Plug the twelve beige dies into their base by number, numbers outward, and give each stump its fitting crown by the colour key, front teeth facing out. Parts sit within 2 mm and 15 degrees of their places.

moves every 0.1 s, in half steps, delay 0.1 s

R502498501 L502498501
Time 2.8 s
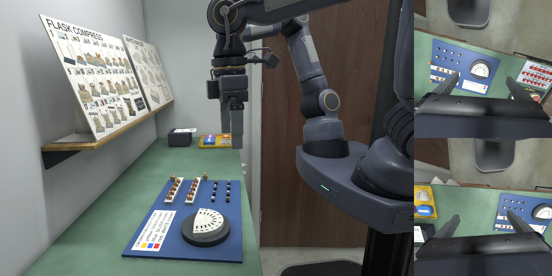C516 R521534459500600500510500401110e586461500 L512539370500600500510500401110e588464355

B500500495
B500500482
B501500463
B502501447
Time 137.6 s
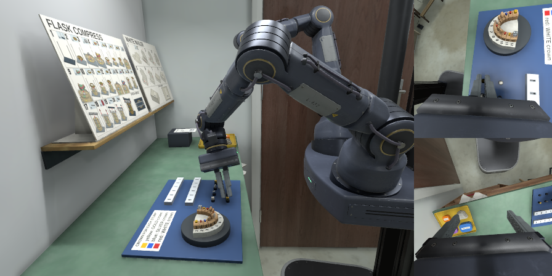C516 R538534502500600500478500403110e614461510 L511589399518584448404527509006e529497370

L502504496496502472500
hold
L502504496500500494500
hold
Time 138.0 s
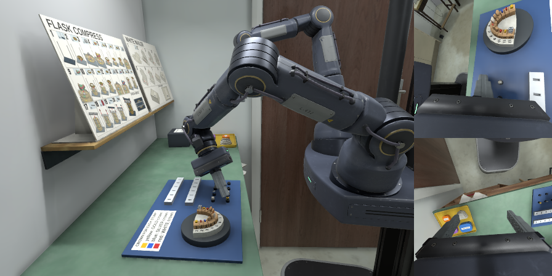C516 R538534502500600500478500403110e614461511 L510589399534577446411545508000e525503373

hold
L502500498
hold
hold
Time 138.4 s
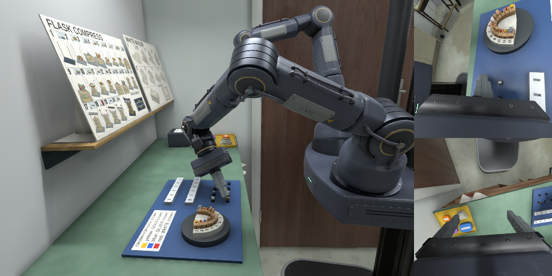C516 R538534502500600500478500403110e614461510 L510589399534577447411545508000e525503373

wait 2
L502492498
L502484498500500502500
L502474500501500510500
L502466504501500520516
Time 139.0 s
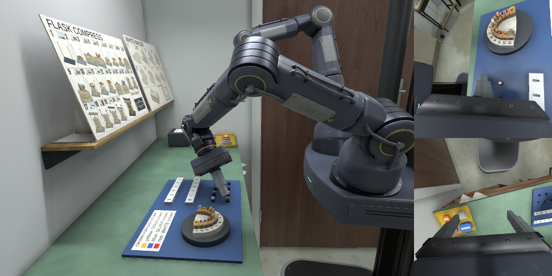C516 R538534502500600500478500403110e614461510 L510588399534577447411545508000e526502373

L499466516501494526500
L496470534501486526500
L488482563501476526500
L483492585499466526500
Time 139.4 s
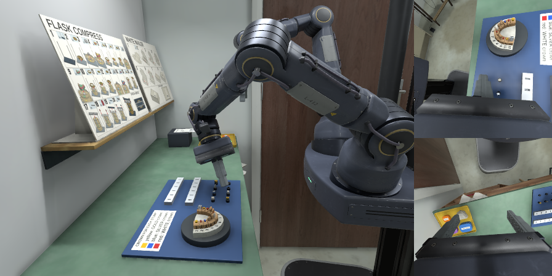C516 R538534502500600500478500403110e614461510 L510581402523582449405530504003e530495373

L481502595497462526500e482524567
L483512589497464524500
L486522569495472524500
L492526542495482524500
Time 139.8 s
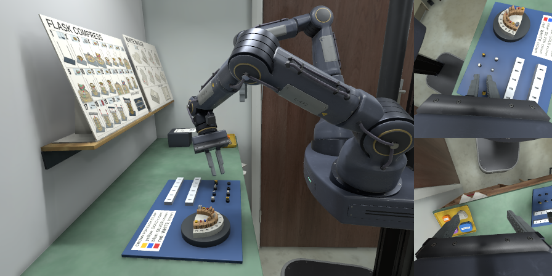C516 R538534502500600500478500403110e614461510 L506581421520586453403512479016e527498386

L497528518497492516500
L502526506
L502516498
L502506498
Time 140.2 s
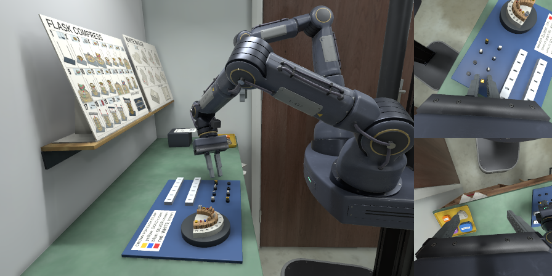C516 R538534502500600500478500403110e615461510 L505587427515586452404500471016e526501392

hold
hold
L500506500
L500510500500498500500
L502510498
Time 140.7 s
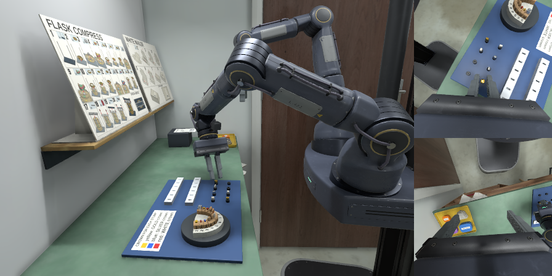C516 R538534502500600500478500403110e615461510 L505588427515587452404500471016e526501392

L502506498
L502504498
hold
L502500500500500502484
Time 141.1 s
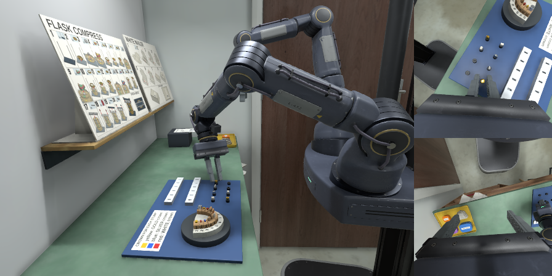C516 R538534502500600500478500403110e615461510 L504590427515587452405500470016e525502393

L502498500
L502498498500500500500
hold
hold
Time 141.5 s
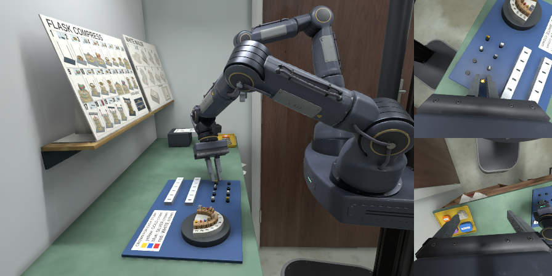C516 R538534502500600500478500403110e615461510 L505590427515587452405500470010e525502393

hold
L502498500
L502494500
L502490500
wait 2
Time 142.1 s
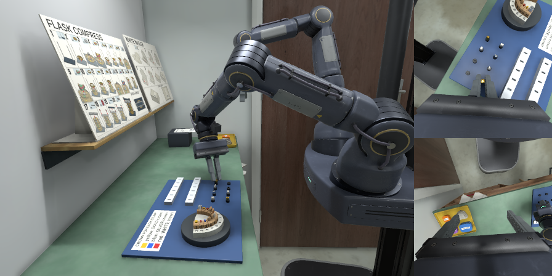C516 R538534502500600500478500403110e615461510 L505590427515587452405500470009e526502392

L500498498
hold
L502496498
L502488500
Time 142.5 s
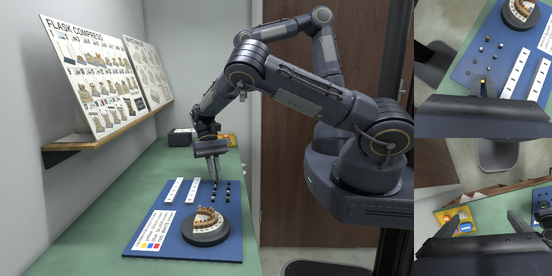C516 R538534502500600500478500403110e615461510 L504589427515587452405500470009e526502392

L502476498
L499466486500492500500
L496462468500482500500
L492462438500466500500
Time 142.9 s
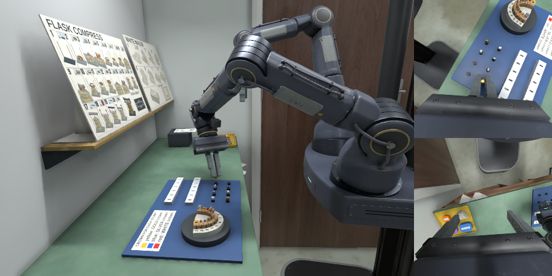C516 R538534502500600500478500403110e615461510 L504585426516587452405500468009e527499391

L487464415500452500500e510482429
L484470397500440500500e511486417
L481476385500434500500e515488415
L481482381500432500500e517490419
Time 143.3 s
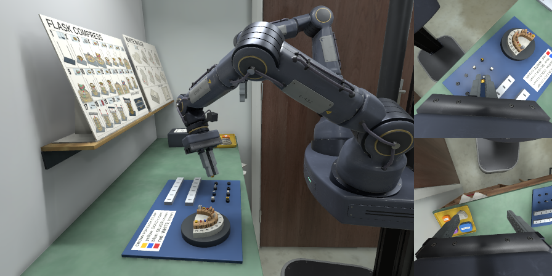C516 R538534502500600500478500403110e615461510 L502578410530587460420500440009e529495377

L481486385500432500500e518496427
L481490383500432500500e518502429
L482494387500436500500
L482498395498440500500
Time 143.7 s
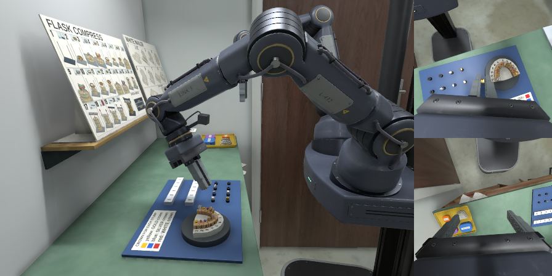C516 R538534502500600500478500403110e614460511 L497575385546587480459500409009e533493361

L483504413498448500500
L488514439500464500500
L494522460500476500500
L499524482
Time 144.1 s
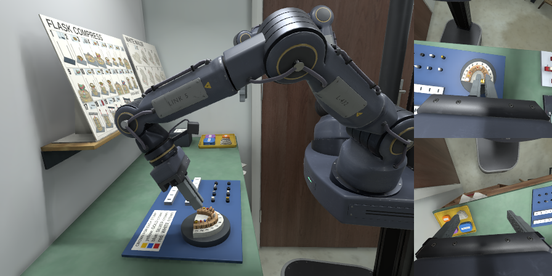C516 R538534502500600500478500403110e614460511 L494576366550587498496500400009e535496352

L500520496
L502512502
L502504502500500502500
hold
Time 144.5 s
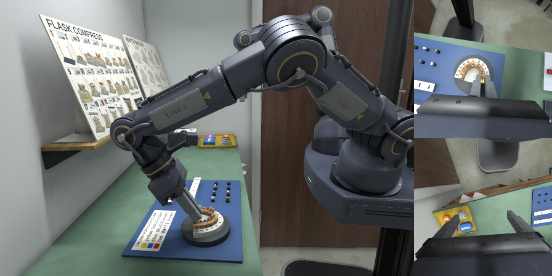C516 R538534502500600500478500403110e614460510 L493580364550586500500500400009e534498350

hold
L502500500
L502502500
L502504500
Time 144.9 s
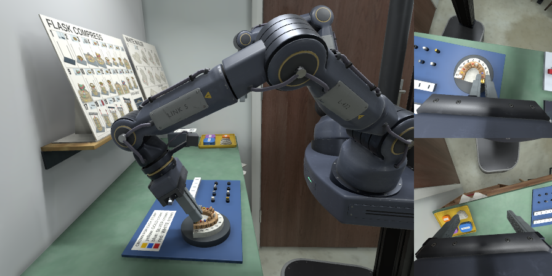C516 R538534502500600500478500403110e614460510 L493581364550587500500500400009e535498350

L502504502
L504502502
L504502502
L502502500
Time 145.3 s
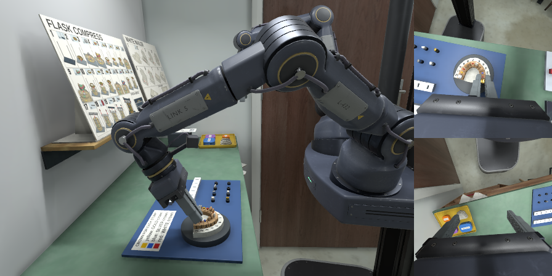C516 R538534502500600500478500403110e614460510 L493582364550587500500500400009e534499350

L500504498
L500506498
L502508500
L502510500500500500500
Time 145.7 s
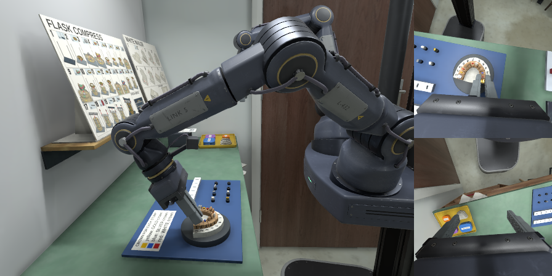C516 R538534502500600500478500403110e614460510 L493582364550587500500500400009e534499350

hold
hold
L502504500500500502510
L502500500500500502506
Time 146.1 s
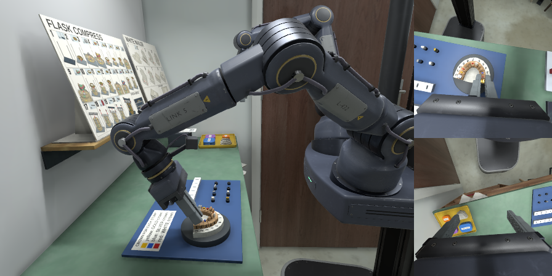C516 R538534502500600500478500403110e614460511 L493582364550586500500500400009e534500350

L502498500
hold
hold
hold
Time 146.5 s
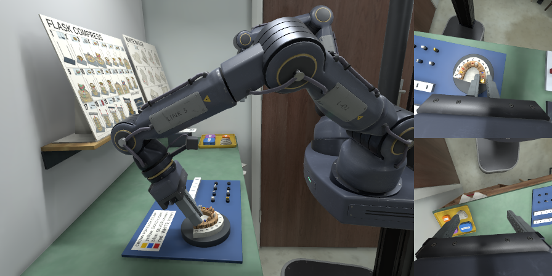C516 R538534502500600500478500403110e614460510 L493582364550587500500500400015e534499350

hold
hold
L502484500
L502472502
L507468514
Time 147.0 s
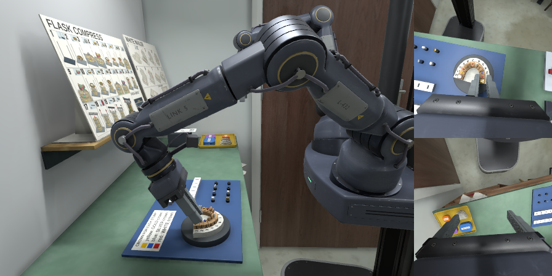C516 R538534502500600500478500403110e614460510 L493580364550587500500500400015e534498350

L514474531500498500500
L525480555e508482508
L536488576500498500500
L545496592500496500500
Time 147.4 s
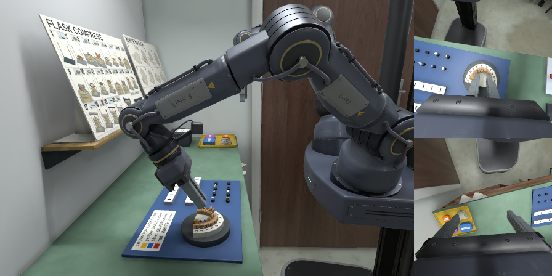C516 R538534502500600500478500403110e614460510 L497576372550587501501500400015e536495352

L550502601500496500500
L552510607500494500500
L550514603
L545522596500496500500
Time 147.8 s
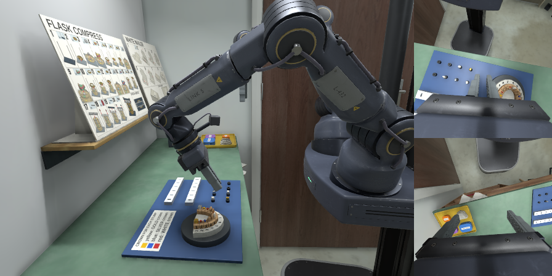C516 R538534502500600500478500403110e614460510 L507577393550587502505500400015e538490357

L539526582500496500500e483510525
L527530557
L518532535502498500500
L509532516
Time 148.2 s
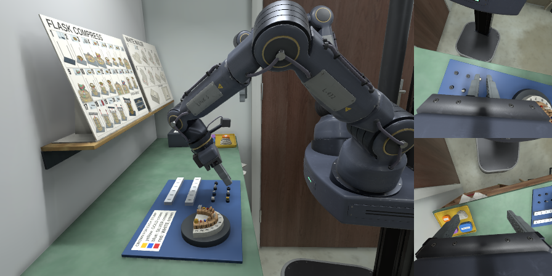C516 R538534502500600500478500403110e614461510 L513583408550587503507499400015e535491362

L504528504
L502516500
hold
hold
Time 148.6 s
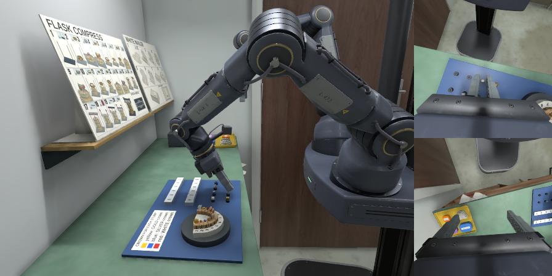C516 R538534502500600500478500403110e614461510 L514588410550587503507500400015e533493363

L502506500
L502512498
L502512498
L500508500
L502504500
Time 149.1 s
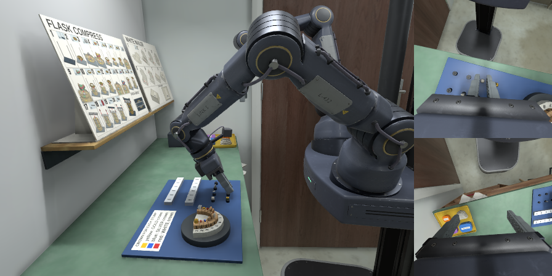C516 R538534502500600500478500403110e614460510 L514590409550587503507500400015e532494363

hold
hold
L500498500500500500485
hold
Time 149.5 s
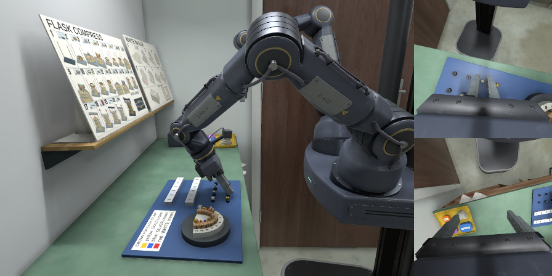C516 R538534502500600500478500403110e614460510 L514590409550587503507500400015e532494364

hold
hold
hold
L502494500
L502490500
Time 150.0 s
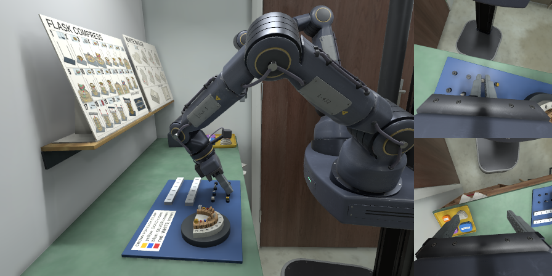C516 R538534502500600500478500403110e614460510 L514590410550587503507500400008e532495364

hold
L502496500
hold
hold
L502488500
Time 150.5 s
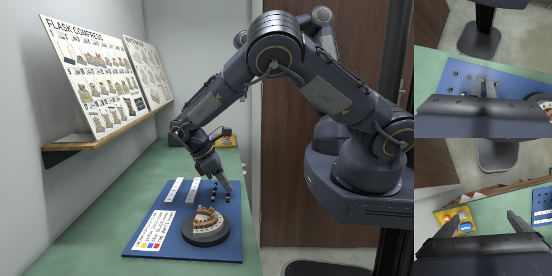C516 R538534502500600500478500403110e614460510 L514589410550587503507500400008e532494364

L502476498
L497464486
L490460471
L481460447
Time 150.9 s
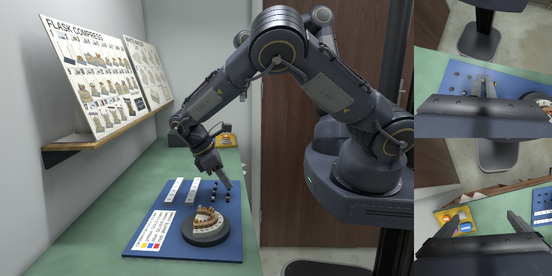C516 R538534502500600500478500403110e614460510 L514585408550587503507500400008e534492363

L472460425500498500500
L465468410
L460474398500498500500e512506463
L460482394e506514464
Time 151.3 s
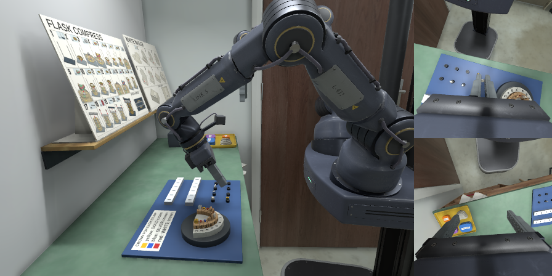C516 R538534502500600500478500403110e614460510 L508577394550587504508500400008e538489357

L460488394498498500500e500518468
L465498406498498500500
L470506422
L479514443
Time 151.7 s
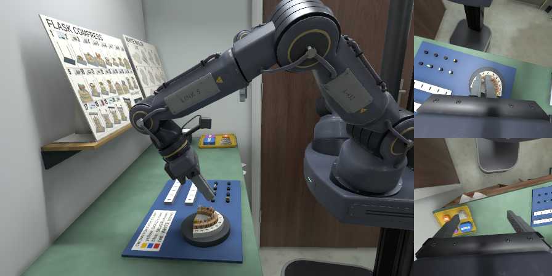C516 R538534502500600500478500403110e614460510 L499575373550587505510500400008e539492350

L486520465500500500500
L495524484
L500522496
L502512502
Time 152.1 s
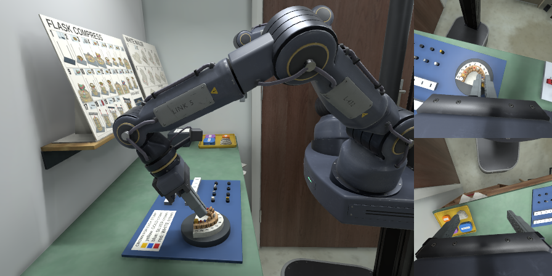C516 R538534502500600500478500403110e614460511 L496579364550586505510500400008e537496348

hold
hold
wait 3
L502500500500498500500
L502504500
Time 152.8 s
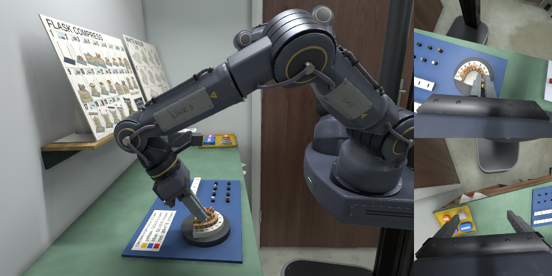C516 R538534502500600500478500403110e614460510 L496581364550587505510500400008e537497348

L504506500
L504504502
L504502502
L502504500
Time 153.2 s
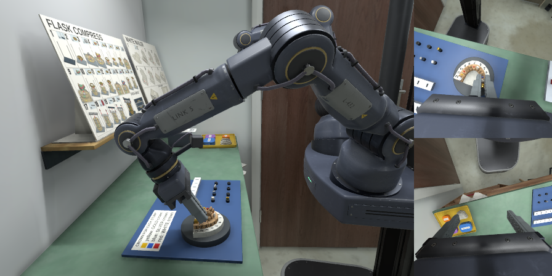C516 R538534502500600500478500403110e614460510 L496582364550587505511500401008e536497348

L500504498
L502508500
L502510500
hold
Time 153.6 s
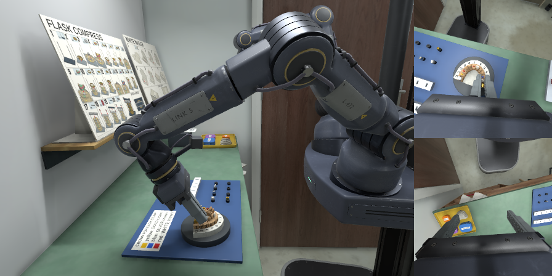C516 R538534502500600500478500403110e614460510 L496582364550586505510500401008e536498348

L504510500
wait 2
L502504500500500502510
L502500500500500502506
L502498500
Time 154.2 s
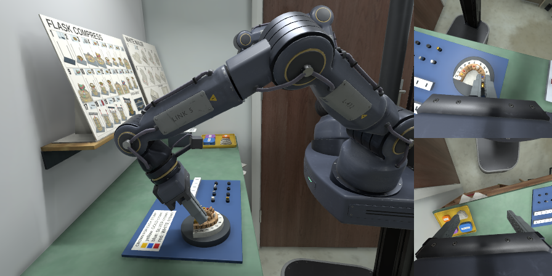C516 R538534502500600500478500403110e614460510 L496582364550587505510500401008e536498348

hold
hold
hold
hold
hold
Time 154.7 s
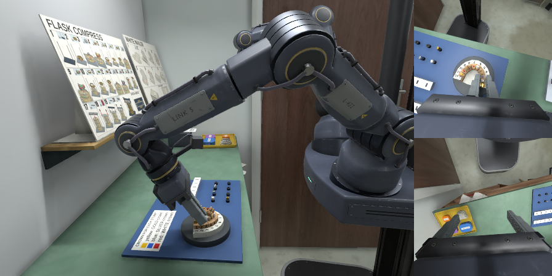C516 R538534502500600500478500403110e614460510 L496582364549587505510500401014e536497348

L500486500
L502472502500498500500
L505468514500490500500
L506472532500478500500
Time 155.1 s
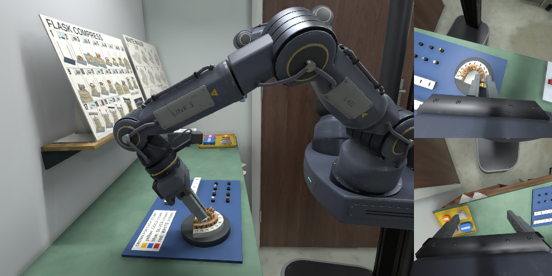C516 R538534502500600500478500403110e614460510 L496579364549587506512500401014e537496348

L509480556500458500500
L512488577500440500500
L515496593500428500500
L516500603500420500500e530468498
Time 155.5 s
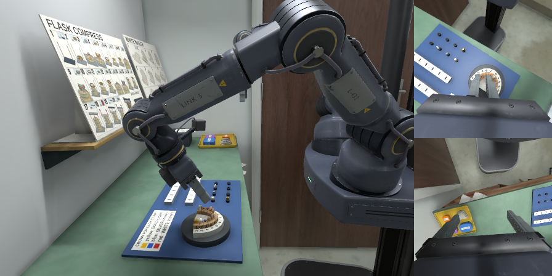C516 R538534502500600500478500403110e614460510 L497575377545587522544500410014e540492349

L516502607500414500500
L516506605500414500500
L514510609502412500500
L514514605502414502500
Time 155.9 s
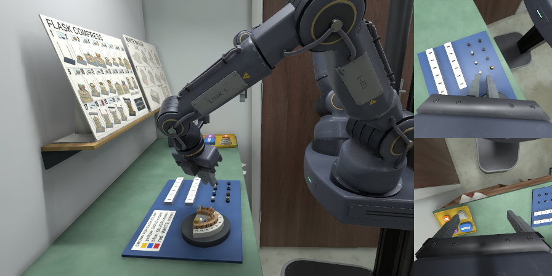C516 R538534502500600500478500403110e614461510 L500577400524587543588499452014e546484350

L511516594500424502500
L511522580500434502500
L507526558500452500500
L506528534500470500500
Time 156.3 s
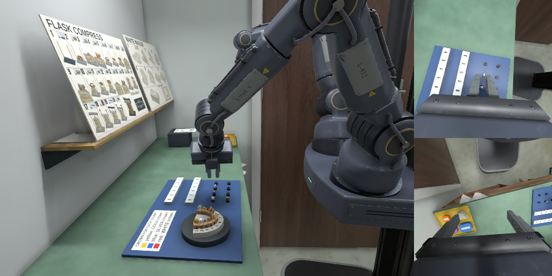C516 R538534502500600500478500403110e614461510 L502581418499587550600500502014e551477356

L505528516500486502500
L502526506
L502516500
hold
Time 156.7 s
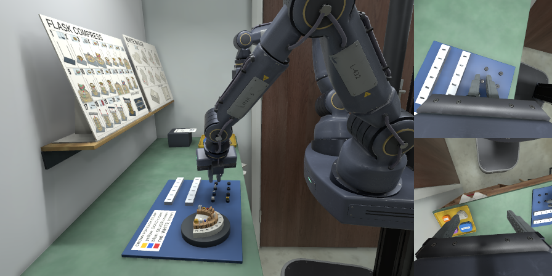C516 R538534502500600500478500403110e614461510 L503587421494587549599500512014e548478359

hold
hold
L502506500500502500500
L502514500
L500516500
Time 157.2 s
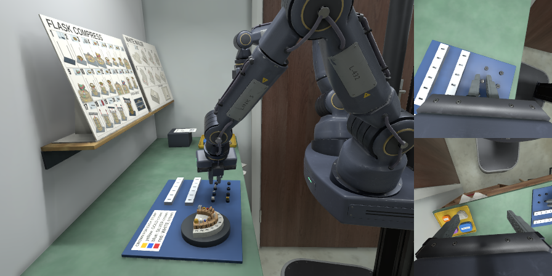C516 R538534502500600500478500403110e614461510 L503588421494587549599500511014e547479359

L500512500
hold
hold
L504498498500500500487
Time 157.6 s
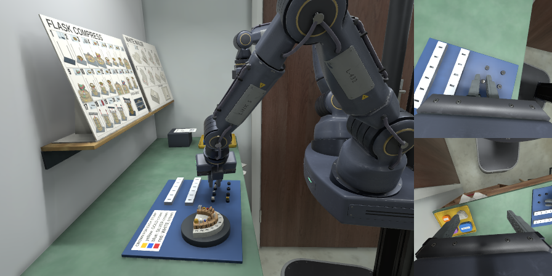C516 R538534502500600500478500403110e614461510 L503590421494587549599500511014e545481359

hold
L502498500
hold
hold
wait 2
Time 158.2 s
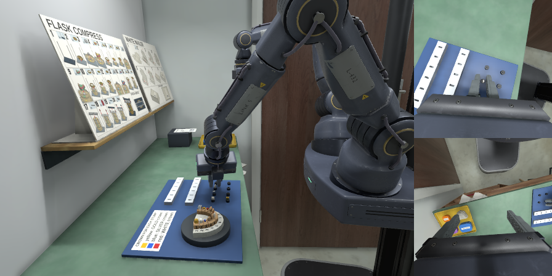C516 R538534502500600500478500403110e614461510 L503590421494587549599500511014e546480359

hold
hold
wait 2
L502494500
L502490500
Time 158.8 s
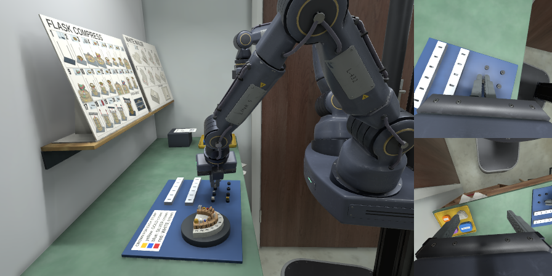C516 R538534502500600500478500403110e614461510 L503590421494587549599500511005e546480359

hold
hold
hold
L500486500
